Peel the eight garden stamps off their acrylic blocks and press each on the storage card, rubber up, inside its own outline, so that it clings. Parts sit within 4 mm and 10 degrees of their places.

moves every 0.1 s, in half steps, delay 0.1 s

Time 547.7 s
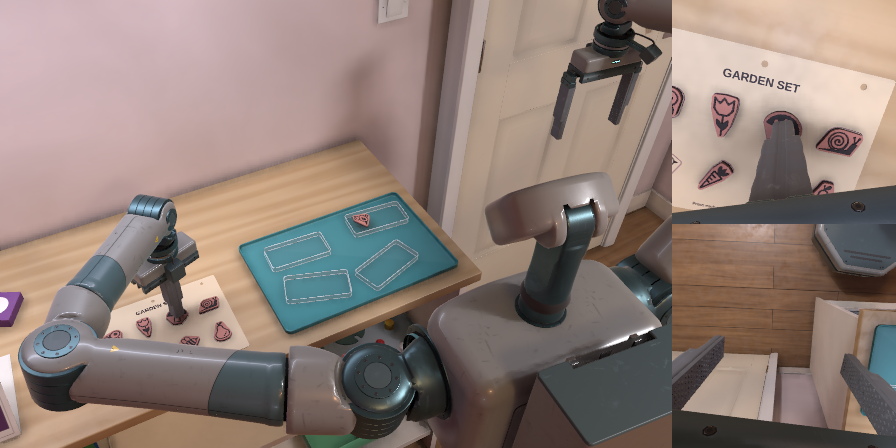C543 R624694526500600500407500463128e686626467 L418768467500600500566500575000e406693383

L502504499
L502504499
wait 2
L500494497
L502480499500500500540e501488502
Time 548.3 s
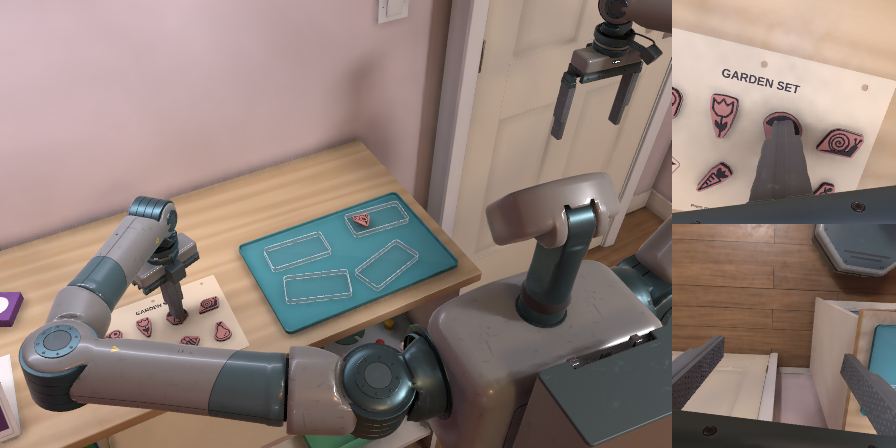C543 R625694526500600500407500463128e686626467 L418768467500600500566500575000e406693383

L504460502500498500540
L515442509500498500540
L541434526500498500514
L568436546500498500500
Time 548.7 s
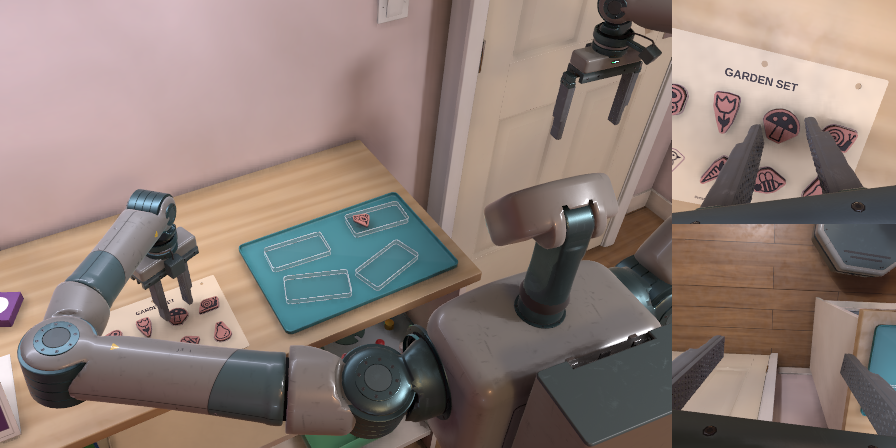C543 R624694526500600500407500463128e686626467 L420760468500600500565500576051e407690384

L593448564500496500500
L603460573e520464597
L611474577500496500500e527464609
L611482577500496500500e532466610
